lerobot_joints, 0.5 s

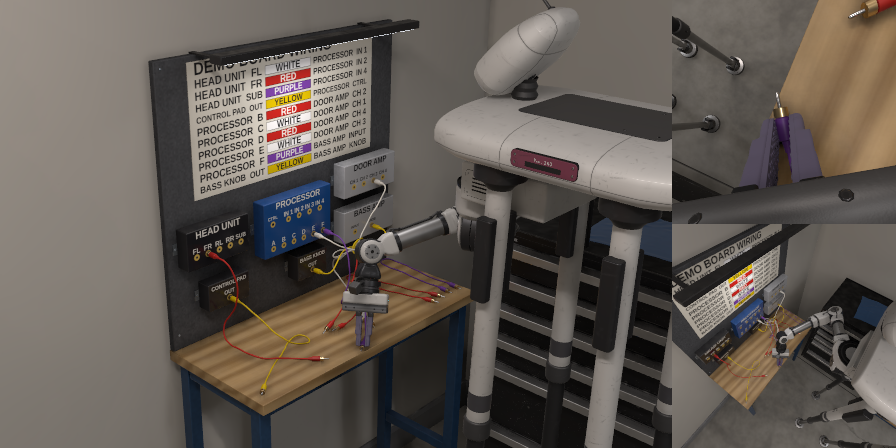R joints 67 81 -114 125 93 -66 -71, 540 58 16, -25 35 -90, 82 58 0, 11. Torso joints 670. Camera -781 1483 1117, 65 -66 -38, -71 -71 0
{"j1.pos": 67.1, "j2.pos": 80.6, "j3.pos": -114.4, "j4.pos": 124.8, "j5.pos": 92.6, "j6.pos": -66.0, "j7.pos": -71.0, "grip.pos": 10, "t1.pos": 669.9}

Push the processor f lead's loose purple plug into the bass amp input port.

{"j1.pos": 76.5, "j2.pos": 88.8, "j3.pos": -101.9, "j4.pos": 134.4, "j5.pos": 102.0, "j6.pos": -67.8, "j7.pos": -56.9, "grip.pos": 0, "t1.pos": 667.6}
